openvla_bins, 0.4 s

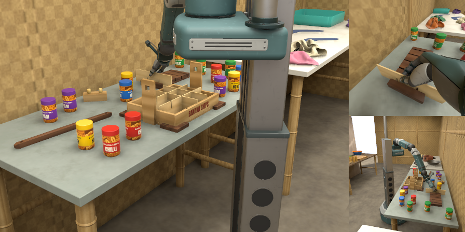R -104 -203 1887, -58 62 52, 51 -22 83, 0, tips 17 40 125, 21 53 123, 4 53 124. Base. Camera 572, -1 -93 -37

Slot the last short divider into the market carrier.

128 101 115 128 128 128 0 128 128 128 128 128 128 128 128 128 128 128 128
